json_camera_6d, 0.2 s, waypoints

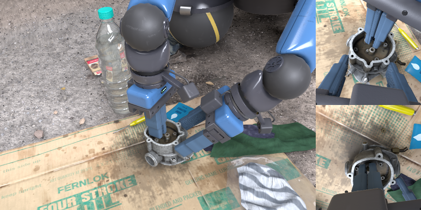R -1 50 626, 9 78 62, 54 -56 63, 5. L 56 62 619, -70 49 53, 15 -62 77, 66. Camera 491, -9 -78 -62
{"right": {"position": [-0.001, 0.050, 0.626], "rotation": [-0.840, -0.274, 0.469, 0.535, -0.562, 0.630], "gripper": 0.005}, "left": {"position": [0.056, 0.062, 0.619], "rotation": [-0.702, -0.613, -0.362, 0.147, -0.622, 0.769], "gripper": 0.066}}

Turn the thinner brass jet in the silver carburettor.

{"right": {"position": [0.000, 0.048, 0.628], "rotation": [-0.996, 0.087, 0.032, -0.029, -0.620, 0.784], "gripper": 0.000}, "left": {"position": [0.056, 0.062, 0.618], "rotation": [-0.703, -0.612, -0.363, 0.143, -0.621, 0.771], "gripper": 0.057}}
